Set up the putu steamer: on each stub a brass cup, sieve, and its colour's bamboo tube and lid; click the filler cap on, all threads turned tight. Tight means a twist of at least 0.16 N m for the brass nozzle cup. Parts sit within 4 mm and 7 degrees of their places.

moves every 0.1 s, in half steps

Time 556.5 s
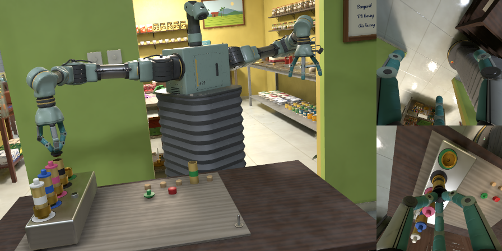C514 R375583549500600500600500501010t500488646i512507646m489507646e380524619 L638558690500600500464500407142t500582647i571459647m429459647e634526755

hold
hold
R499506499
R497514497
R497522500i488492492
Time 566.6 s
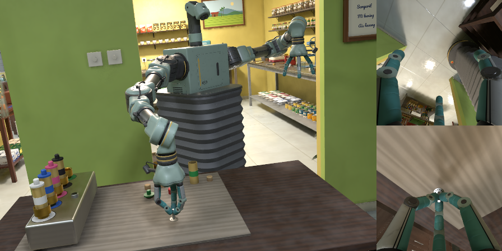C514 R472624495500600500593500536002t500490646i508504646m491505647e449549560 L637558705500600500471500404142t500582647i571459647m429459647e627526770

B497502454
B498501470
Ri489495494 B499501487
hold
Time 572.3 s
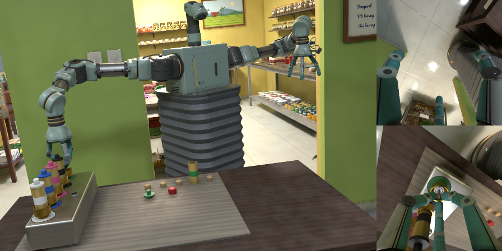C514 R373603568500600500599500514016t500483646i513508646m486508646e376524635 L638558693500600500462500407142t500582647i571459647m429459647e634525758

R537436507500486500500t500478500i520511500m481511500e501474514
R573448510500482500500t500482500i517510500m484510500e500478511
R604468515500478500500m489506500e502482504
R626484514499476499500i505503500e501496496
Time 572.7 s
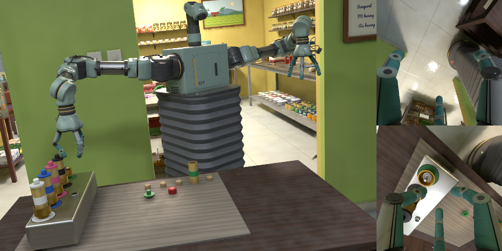C514 R386595569500600500597500525057t500463646i531518646m469518646e376520637 L638558693500600500462500407142t500582647i571459647m429459647e634526758

R634496515500476500500e501504487
R638504516501476499500
R636510518501474499500
R636512515500474497500
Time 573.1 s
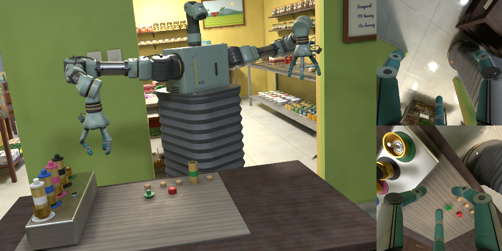C514 R407596572500600501593500537058t500463646i532518646m468518646e377521633 L638558693500600500462500407142t500582647i571459647m429459647e634526758

R636512515499474499500
R636512515499476499500
R636512518501476499500e529528410
R636512518501476499500e539534400
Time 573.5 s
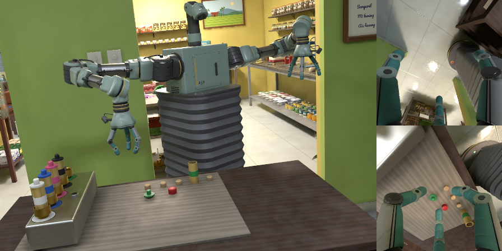C514 R435598574500600500585500553058t500463646i532518646m468518646e381524619 L638558693500600500462500407142t500582647i571459647m429459647e634526758

R635512516501476499500
R636512515500476500500
R635512516500476500500
R635514516499474499500
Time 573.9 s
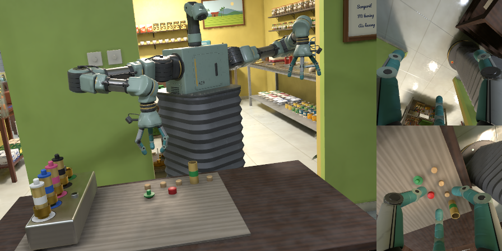C514 R459601577499600500576500565058t500463646i532518646m468518646e391530599 L638558693500600500462500407142t500582647i571459647m429459647e634526758

R635516516500474497500
R634520515500476497500
R628526515501476499500e622542401
R612534514500476500500e617538418
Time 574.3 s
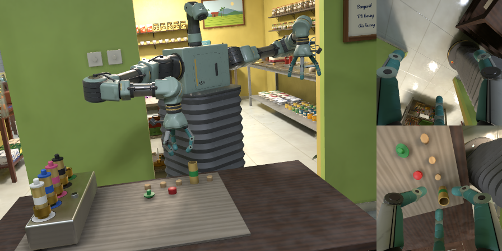C514 R483605579500600501565499576058t500463646i532518646m468518646e410538579 L638558693500600500462500407142t500582647i571459647m429459647e634526759

R591540511500476500500e601530438
R555542508500480500500e565528465
R526536505499486499500
R506522503
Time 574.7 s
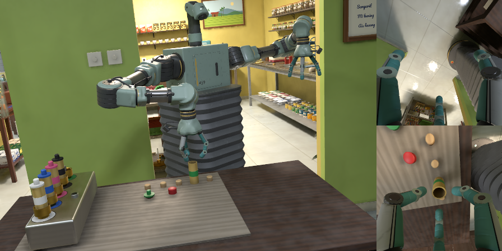C514 R493612580499600500556500583058t500463646i532518646m468518646e424543571 L638559694500600500462500407142t500582647i571459647m429459647e634526759

R499510501
hold
hold
hold
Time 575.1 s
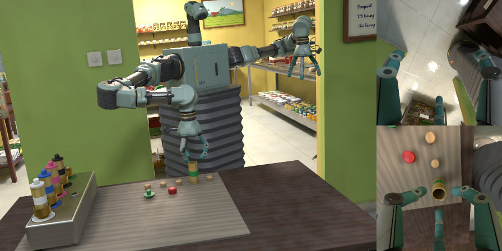C514 R493613580500600500556500583058t500463646i532518646m468518646e424544571 L638558694500600500462500407142t500582647i571459647m429459647e634526759

hold
hold
R497498500
hold
R497498500
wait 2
R497508500t500504500i496498500m504498500
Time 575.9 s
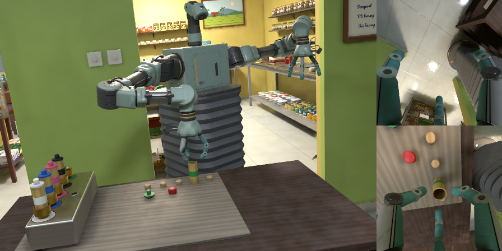C514 R493613580500600500556500583058t500463646i532518646m468518646e424544571 L638559694500600500462500407142t500582647i571459647m429459647e634526759

R497520500
R497530500t500504500m504498500
R499530501t500504500i496498500m504498500
R499526501t500504500i496498500m504498500
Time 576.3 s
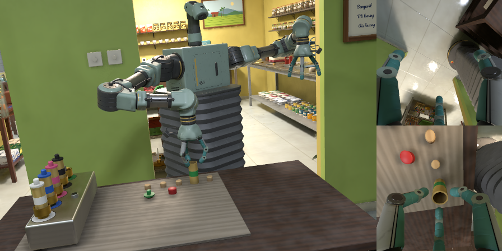C514 R493618580500600500556500583049t500468646i528516646m472516646e424546572 L638558694500600500462500407142t500582647i571459647m429459647e634526759

R499518501t500504500i496498500m504498500
R497510500t500504500i496498500m504498500
Rt500504500i496498500m504498500
Rt500504500i496498500m504498500
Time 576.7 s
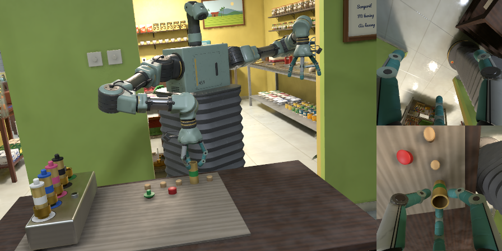C514 R493621580500600500556500583038t500473646i523514646m477514646e424547572 L638559694500600500462500407142t500582647i571459647m429459647e634526759

Rt500504500i496498500m504498500
Rt500504500i496498500m504497500
R499494501t500504500i499499500m504497500
R499478501t500502499i496497498m504497498
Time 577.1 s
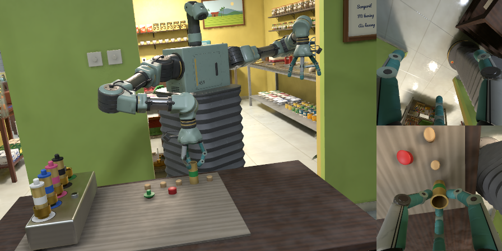C514 R493621580500600500556500583032t500476647i521512647m479512647e424547572 L638558694500600500462500407142t500582647i571459647m429459647e634526759

R496458502500502500500t500507497i490494495m510494495
R474438498500508500500t500512495i484491492m516491492
R446426496500514500500t500513494i484491492m516491492
R413428493500520500500t500512495
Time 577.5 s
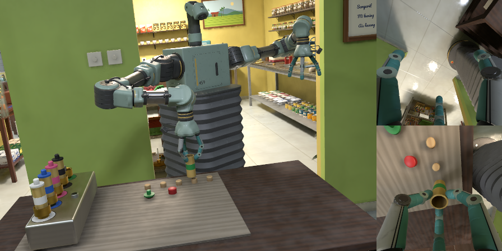C514 R491613580500600500558500581029t500477646i520511646m481511646e419543574 L638559693500600500462500407142t500582647i571459647m429459647e634526759

R388436491500524500500
R374448489501526499500m515491492
R369452488501526499500
R368458489500526500500
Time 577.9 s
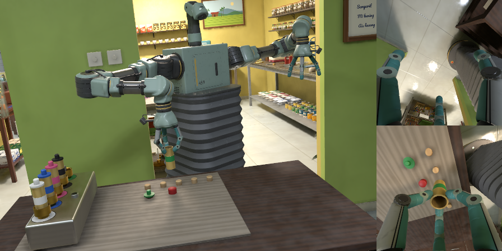C514 R468601577501600501571499571029t500477646i520511646m481511646e399533589 L638558694500600500462500407142t500582647i571459647m429459647e634526759

R368460489499526501500e411464614
R368464489500526503500
R368464489501526501500
R367464488500526500500
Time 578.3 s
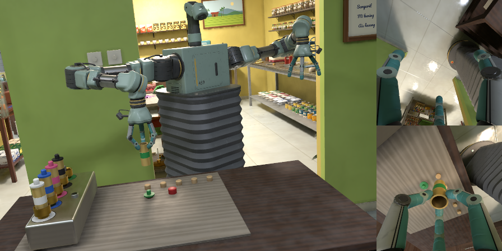C514 R445595575500600501581499559029t500477646i520511646m481511646e385527610 L638558694500600500462500407142t500582647i571459647m429459647e634526759

R365462486500526500500
R367462488500526500500
R367462488500526500500e477480580
R368462489499526501500e483482571
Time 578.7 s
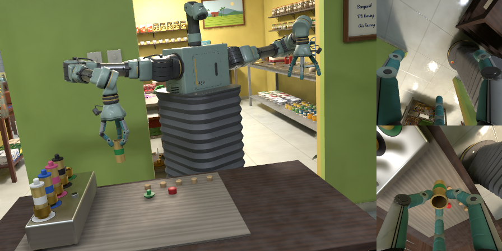C514 R424589573501600501588499547029t500477646i520511646m481511646e378522628 L638558694500600500462500407142t500582647i571459647m429459647e634526759

R367464488499526501500e488484560
R367464488500526503500
R365466489501526501500
R365470489500526500500
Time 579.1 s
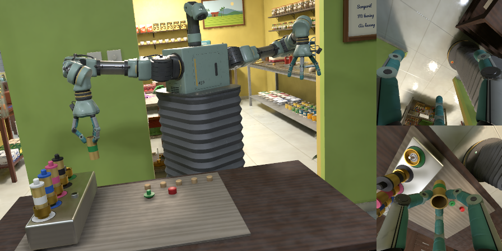C514 R398583570501600501595499530029t500477646i520511646m481511646e377519637 L638558694500600500462500407142t500582647i571459647m429459647e634526758

R368478489499526501500
R384492490499526501500e500498503
R403506492499526501500e500506494
R436520495499520501500e498516493
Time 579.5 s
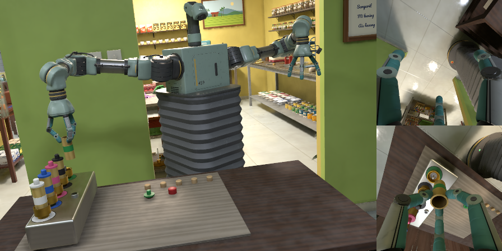C514 R376581568501600500599499514029t500477646i520511646m481511646e377517638 L638558693500600500462500407142t500582647i571459647m429459647e634526758

R466526498499514501500
R489520500
R497508503501504501500
Ri484492493
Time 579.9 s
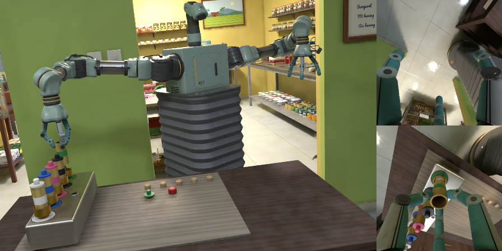C514 R372585568501600500600499508029t500477646i520511646m481511646e376519637 L638558693500600500462500407142t500582647i571459647m429459647e634526758

hold
hold
hold
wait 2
R502498504
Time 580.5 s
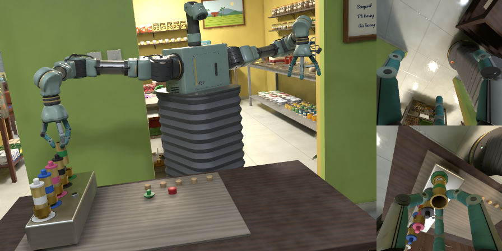C514 R372585568500600501600500507029t500477646i520511646m481511646e376519637 L638558693500600500462500407142t500582647i571459647m429459647e634526758

hold
hold
hold
R500506500
R499514499
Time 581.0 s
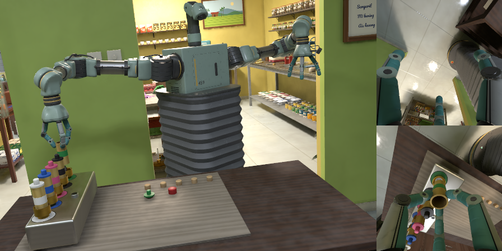C514 R372585568500600501600500507029t500477646i520511646m481511646e376519637 L638558693500600500462500407142t500582647i571459647m429459647e634526758

R499522499
R497526500
R499528501
R500526503
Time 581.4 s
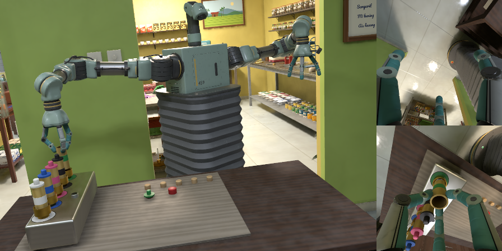C514 R372590567500600501600500507029t500477646i520511646m481511646e376521636 L638558693500600500462500407142t500582647i571459647m429459647e634526758

R500526503
R500524503
R500520503
R499514501
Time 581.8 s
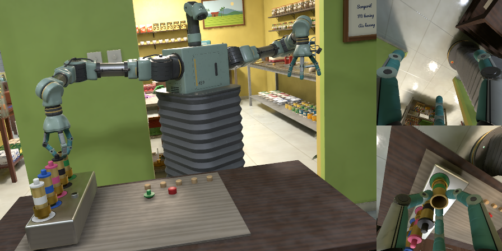C514 R372595567500600501600500507029t500477646i520511646m481511646e376523636 L638558693500600500462500407142t500582647i571459647m429459647e634526758

hold
hold
hold
R500500503499504499500t500506498i492496497m507496497
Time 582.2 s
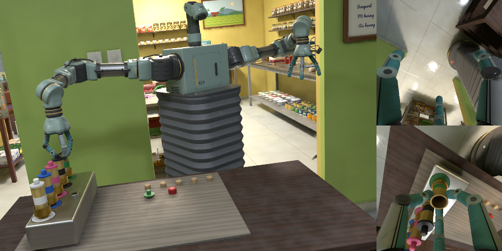C514 R372596567500600501600500507029t500477646i520511646m481511646e376523636 L638558693500600500462500407142t500582647i571459647m429459647e634526758

R500496503499506499500t500501500i499500500m501500500
R500480503500502500500t500498500i501501500m499501500e500498503
R501462501500496500500t500497500i502501500m498501500e500492503
R510442501500492500500t500496500i503501500m497501500
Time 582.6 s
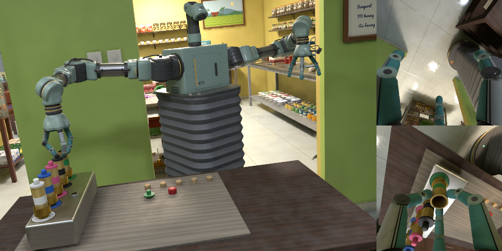C514 R372593567501600501600499506034t500475646i522513646m479513646e376523637 L638558693500600500462500407142t500582647i571459647m429459647e634526758

R525434499500488500500t500495500i504502500m495502500
R555452494500484500500i504502500m496502500
R584480488500482500500
R608510483500480500500
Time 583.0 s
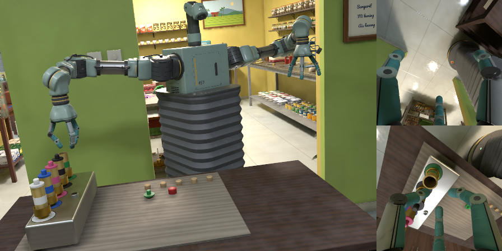C514 R381585566500600501599500515043t500470646i526515646m475515646e377519636 L638558694500600500462500407142t500582647i571459647m429459647e634526758

R617530483500480500500
R618544482500480500500e507530454
R617550483499480499500
R615552485499480499500
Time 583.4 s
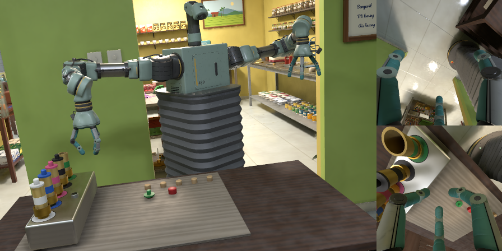C514 R404593562500600500596500529044t500470646i526515646m474515646e378523628 L638558693500600500462500407142t500582647i571459647m429459647e634525758

R615554485499480499500
R615556485500480500500
R615556485500480500500
R615558485501480499500
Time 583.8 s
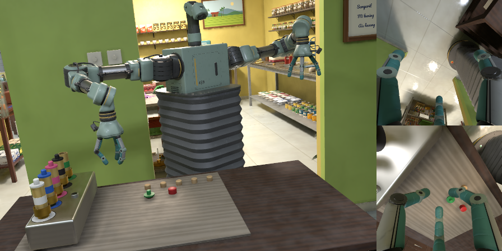C514 R425604559500600500592500540044t500470646i526515646m474515646e382527615 L638558693500600500462500407142t500582647i571459647m429459647e634525759

R611560483500480497500
R607564485499480499500
R600566487499480499500
R585566491500480500500
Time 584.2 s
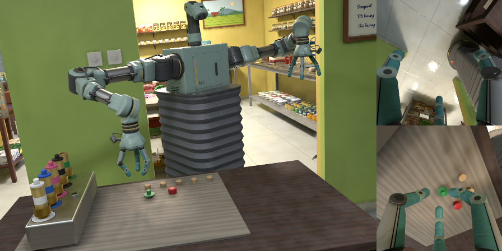C514 R444615556500600501586500551044t500470646i526515646m474515646e391531599 L638558693500600500462500407142t500582647i571459647m429459647e634525759

R565562492500482500500
R538552497500486500500
R518538498499490499500
R504522501499494499500
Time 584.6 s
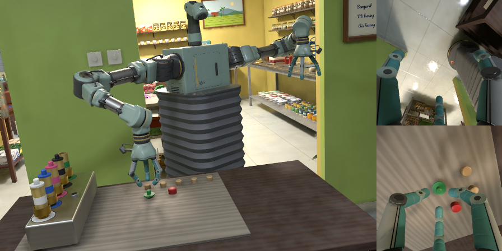C514 R451625555500600501581500558044t500470646i526515646m474515646e398535591 L638558693500600500462500407142t500582647i571459647m429459647e634526759

hold
hold
hold
R497508500t500504500i497498500m503498500
R497520500i496498500m504498500
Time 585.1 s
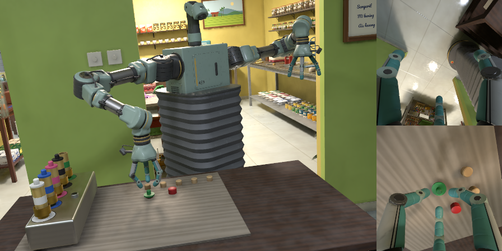C514 R451626555500600500581500559043t500471646i526515646m475515646e398535590 L638558694500600500462500407142t500582647i571459647m429459647e634526759

R497532500t500504500i496498500m504498500
R497534500t500504500i496498500m504498500
R500528500t500504500i496498500m504498500
R499520501t500504500i496498500m504498500
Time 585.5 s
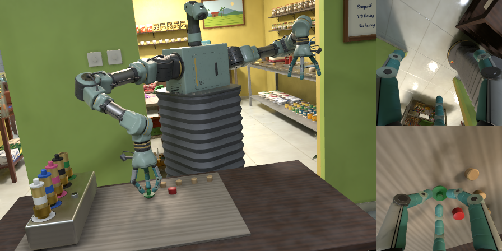C514 R450631555500600500581500559033t500476646i521512646m479512646e400537589 L638558693500600500462500407142t500582647i571459647m429459647e634526759

Rt500504500i496498500m504498500
R499502501t500504500i496498500m504497500
Rt500504500i496498500m504497500
Rt500504500i496497500m504497500
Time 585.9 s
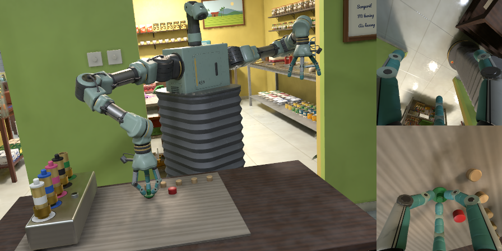C514 R450633555500600500581500559023t500481646i517510646m483510647e400537588 L638558693500600500462500407142t500582647i571459647m429459647e634526759

Rt500504500i496497500m504498500
Rt500504500i496497500m505498500
R499494501t500504500i496498500m505498500
R494476503500504500500t500502500i499500500m501500500
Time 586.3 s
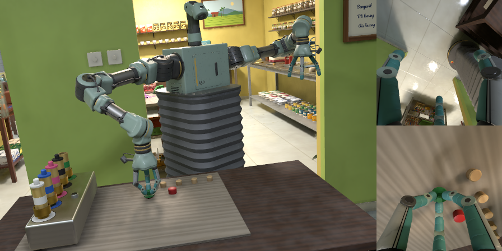C514 R450633555500600500581500559013t500485647i513507647m488507647e400537588 L638558693500600500462500407142t500582647i571459647m429459647e634526759

R486456503500508500500t500503498i494497496m506497496
R461432507500514500500t500507496i489493493m511494493
R435416514500518500500t500510494i486491491m514491491
R410410517500522500500t500510495m513493492e439468580
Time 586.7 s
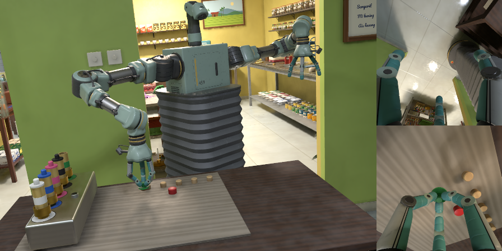C514 R446625555500600500584500554011t500486646i512507646m489506646e394533595 L638558693500600500462500407142t500582647i571459647m429459647e634526759

R397412519500522500500i487493493e437470589
R390418521500524500500t500509496e443478594
R388420521500524500500m513493493
R385424521500524500500
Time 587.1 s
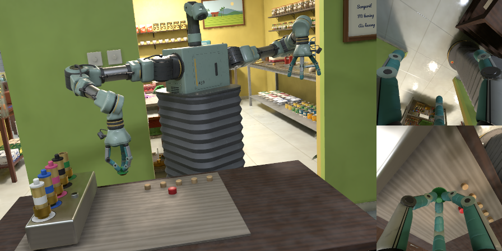C514 R426608559500600500592500540010t500487646i512507646m489506646e384529611 L638558694500600500462500407142t500582647i571459647m429459647e634526759

R385424521500522500500
R383424523500522500500
R383424523501522501500
R383426523501524501500
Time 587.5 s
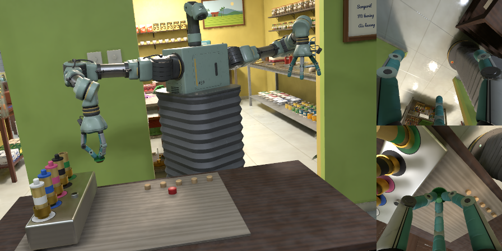C514 R405595562501600500596499527010t500487646i511507646m489506646e378523626 L638558693500600500462500407142t500582647i571459647m429459647e634526758

R383428520500524500500e489472556
R382432521500524500500e492476550
R385440521500522500500
R396456521500522500500
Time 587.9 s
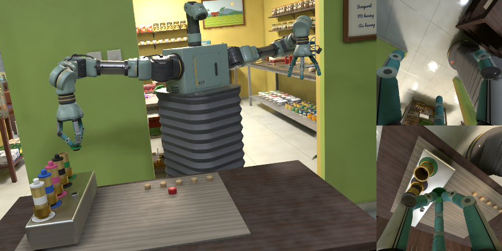C514 R384583566501600500599499513010t500487646i511507646m489506646e377518635 L638558693500600500462500407142t500582647i571459647m429459647e634526758

R414478516500522500500i488492493
R442502512500518503500
R469518507500512503500
R489516503
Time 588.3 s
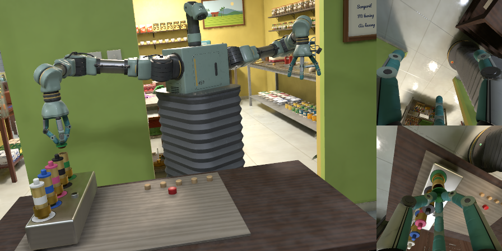C514 R373582568501600500600499502010t500487646i512507646m489506646e377517638 L638558693500600500462500407142t500582647i571459647m429459647e634526758

hold
hold
hold
R500506503
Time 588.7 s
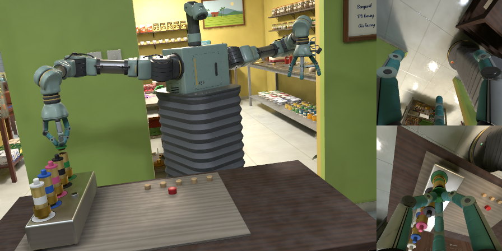C514 R372583568500600500600500501010t500487646i512507646m489506646e376518638 L638558693500600500462500407142t500582647i571459647m429459647e634526758

R501514501
R501522501
R501524501
R499520501
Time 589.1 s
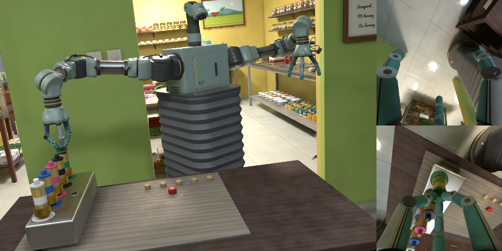C514 R372588568500600500600500501010t500487646i512507646m489506646e376519637 L638558693500600500462500407142t500582647i571459647m429459647e634526758

R500514503
R500508503
R500502503
hold
hold
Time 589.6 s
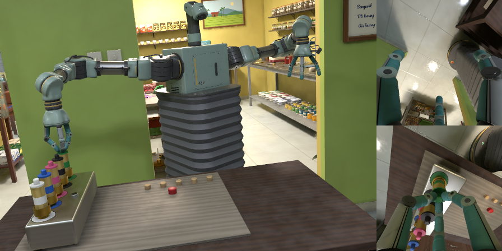C514 R373589568500600500600500501010t500487646i512507646m489506646e376520637 L638558693500600500462500407142t500582647i571459647m429459647e634526758

R499498501500504500500t500505498i494496497m507497497
R499496501500506500500t500499500i499500500m501500500
R499480501500502500500t500498500i501501500m499501500
R503462503500496500500t500497500i502501500m498501500e501488501
